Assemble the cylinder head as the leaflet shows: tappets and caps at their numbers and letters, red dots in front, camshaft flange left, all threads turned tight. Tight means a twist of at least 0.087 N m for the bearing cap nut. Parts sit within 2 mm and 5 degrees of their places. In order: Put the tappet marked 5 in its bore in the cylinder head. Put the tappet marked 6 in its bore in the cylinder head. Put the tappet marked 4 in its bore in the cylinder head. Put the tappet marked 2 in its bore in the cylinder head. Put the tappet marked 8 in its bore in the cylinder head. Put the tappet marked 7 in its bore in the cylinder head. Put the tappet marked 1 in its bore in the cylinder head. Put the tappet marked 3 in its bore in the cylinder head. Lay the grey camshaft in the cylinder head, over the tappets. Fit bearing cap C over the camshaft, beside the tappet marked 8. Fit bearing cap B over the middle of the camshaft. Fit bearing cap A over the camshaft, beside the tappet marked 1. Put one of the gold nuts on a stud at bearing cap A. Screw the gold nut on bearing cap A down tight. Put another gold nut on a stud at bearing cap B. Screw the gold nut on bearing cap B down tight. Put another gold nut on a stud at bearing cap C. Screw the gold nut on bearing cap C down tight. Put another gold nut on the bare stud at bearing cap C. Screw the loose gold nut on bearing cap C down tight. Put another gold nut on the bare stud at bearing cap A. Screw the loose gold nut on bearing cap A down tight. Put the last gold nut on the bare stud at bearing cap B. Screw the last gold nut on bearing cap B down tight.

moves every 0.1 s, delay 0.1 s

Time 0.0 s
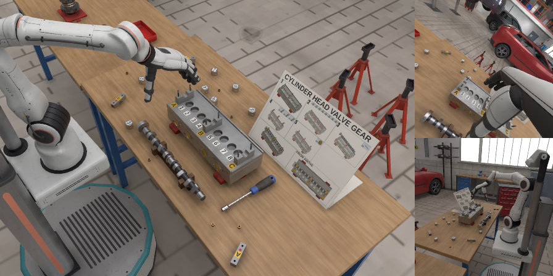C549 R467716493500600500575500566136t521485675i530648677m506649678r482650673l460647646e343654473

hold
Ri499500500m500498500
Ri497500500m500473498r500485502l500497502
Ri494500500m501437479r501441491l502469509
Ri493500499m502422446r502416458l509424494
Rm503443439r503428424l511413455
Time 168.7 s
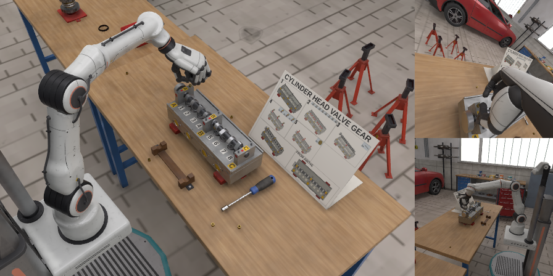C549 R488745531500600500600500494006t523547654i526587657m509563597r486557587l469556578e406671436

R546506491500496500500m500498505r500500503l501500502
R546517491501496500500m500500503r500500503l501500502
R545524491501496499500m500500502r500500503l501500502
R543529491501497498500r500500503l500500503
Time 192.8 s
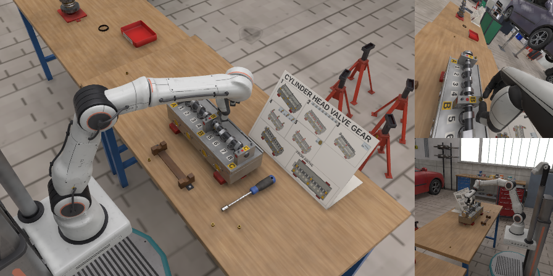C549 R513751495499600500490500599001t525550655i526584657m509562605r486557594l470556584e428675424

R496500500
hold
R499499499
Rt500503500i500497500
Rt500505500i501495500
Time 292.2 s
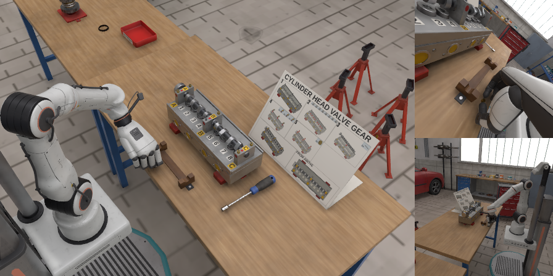C549 R445791470500600500571500430006t524547654i525586655m509562605r486557593l470555585e392666410

R500494500t500502500i500499501
R500495499t500505500i500495500
hold
Rt500504500i501495500
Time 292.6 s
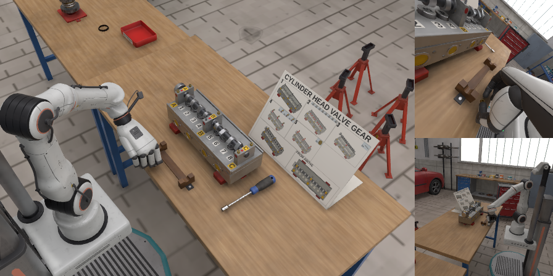C549 R445790470500600500571500430002t524550654i525584657m509562605r486557593l470555585e392666409

R501499500t500503500i501495500
Ri501495500
Rt500503500i500495500
Rt500503500i500495500
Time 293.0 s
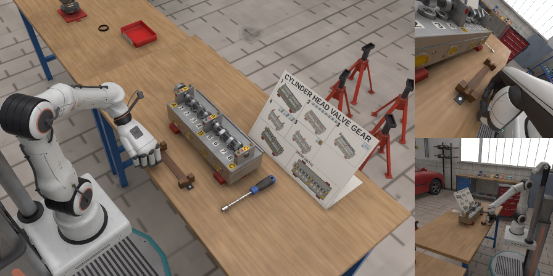C549 R445790470500600500571500430000t524553655i526579657m509562605r486557593l470555585e392666409

Rt500500499i500498499m500500499
Rt501503498i501497497m500500496r500501497l500501497
Rm500499495r500500496l501500496
Rt501505498i501496498m500500495r500500496l501501496
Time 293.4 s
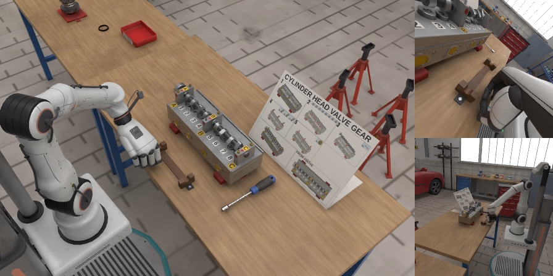C549 R445790470500600500571500430000t524553655i527578656m509562603r486557592l470556583e392666409

Rt500504498i500497499m500500495r500500496l501501496
Rm500500496r500500496
Rm500500496r500501496l500501497
Ri500497499m500501496l500501497
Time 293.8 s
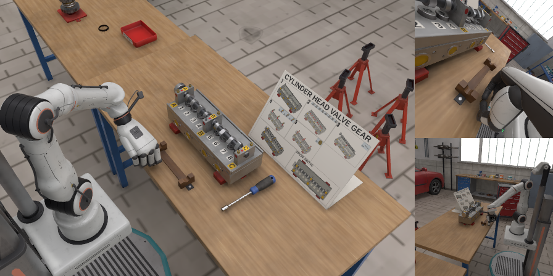C549 R445790470500600500571500430000t524553655i526578657m509562597r486557587l470557578e392666409

R500497500t501503499m500501498r499502498l500501498
R500494500m500500501r499502500l501500500
R500492499
R500490499
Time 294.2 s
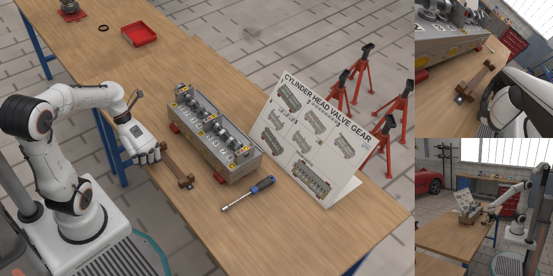C549 R445788470500600500571500430000t525553655i526578657m509562595r486559585l470558577e392666408

R501482501500499500500
R502474504500497500500
R505470509500492500500
R507471514500487500500
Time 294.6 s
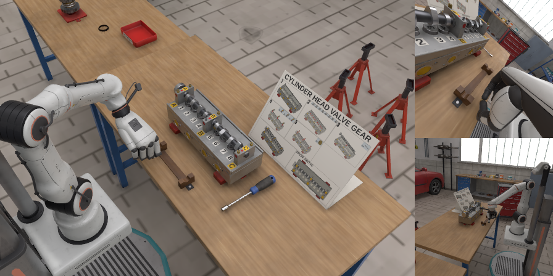C549 R445779471500600501574500433000t525553655i526578657m509562596r486559585l470558577e390667403

R509479517499484500500
R511486518500482500500t500504498
R511490518500481500500i501496498m500501499r500500499l500500499
R512490517500481499500m500501497r500501498l500500498
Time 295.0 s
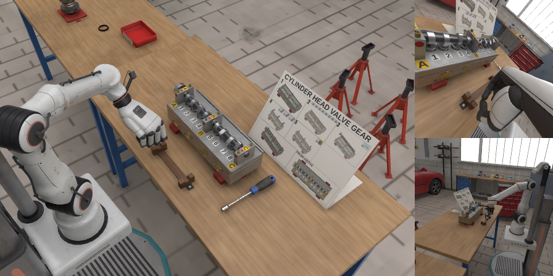C549 R449770479499600500589500454000t525553655i526578657m509562596r486559585l470558577e389667399

R512490516501481499500r500501497l500501498
R512490514501481500500m500500497
R512490513501481500500r500501498l501501499
R513490513501481499500
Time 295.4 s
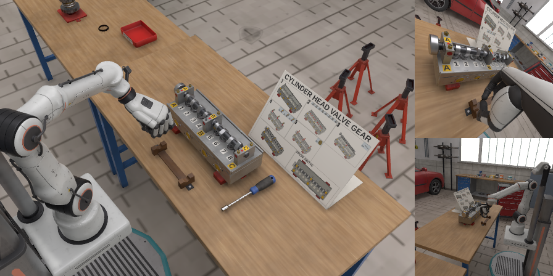C549 R455766486499600499598500481000t524553655i526578657m509563592r486560583l469559575e388667397

R513489512502481499500
R513489510502481500500
R514490509501481500500
R514490508501482499500
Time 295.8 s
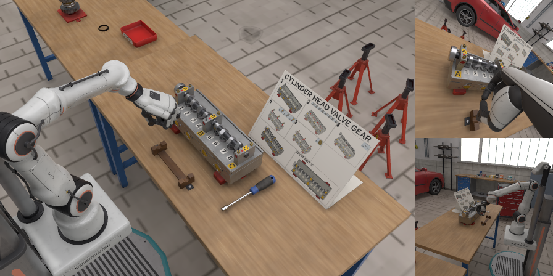C549 R460762491499600499599501511000t524553655i526578657m509563592r486560582l470559574e385668394

R514490507502482499500
R514490506502481500500
R515490505501481500500
R515490503501482499500
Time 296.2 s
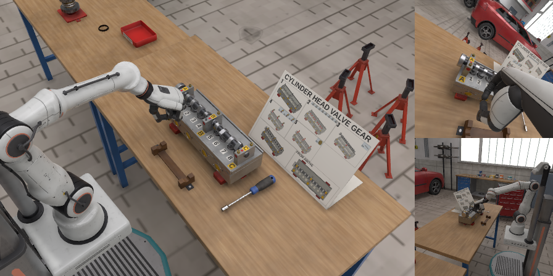C549 R466758495499600499592501539000t524553655i526578657m509563592r486560582l470559574e382668395

R516489502502482499500
R516489502502482500500
R516491500501483500500
R516491499501483500500
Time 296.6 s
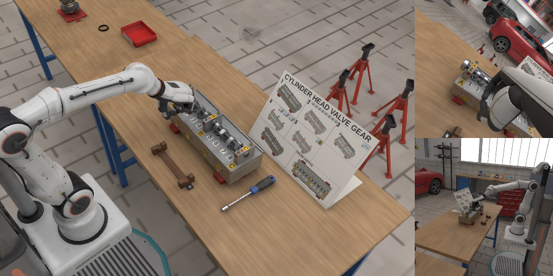C549 R473753496500600499578501563000t524553655i526578657m509563592r486560582l470559574e381668398

R516491499501483500500
R516490498501483500500
R517491497501483500500
R518491496501482500500
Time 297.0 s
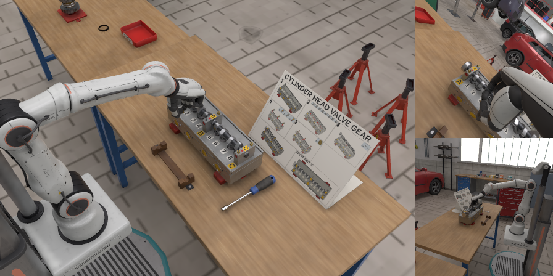C549 R480749496500600499558500581000t524553655i526578657m509563592r486560582l470559574e384667403

R518492494501481501500
R518492493501481501500
R519493492500481500500
R519493491500482500500
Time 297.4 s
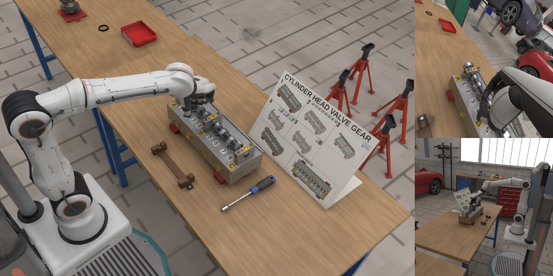C549 R488746493500600500532500595000t524553655i526578657m509563592r486560582l470559574e392666410

R519493490500482501500
R519494489500481501500
R518497489500482501500
R516501490499485501500
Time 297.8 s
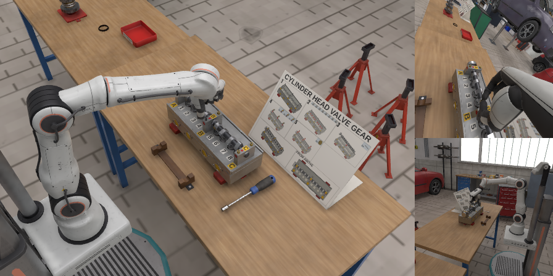C549 R496743489501600501504499600000t524553655i526578657m509563592r486560582l470559574e404667415

R512509492499490500500
R507515495499494500500
R502511497
hold
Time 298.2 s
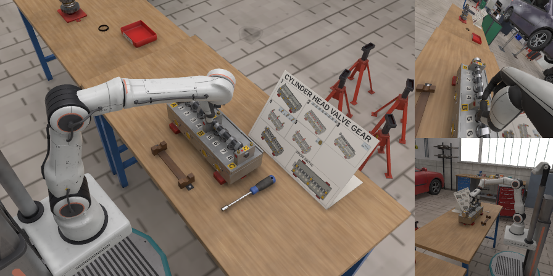C549 R501747487500600500490500599000t524553655i526578657m509563592r486560582l470559574e413669418

R499499499500500500500i500497498m500500501
Rt500503499i500497499m500500502r500499502l500499501
Rm500500503l500499502
Rm500500503r500499503l500499503
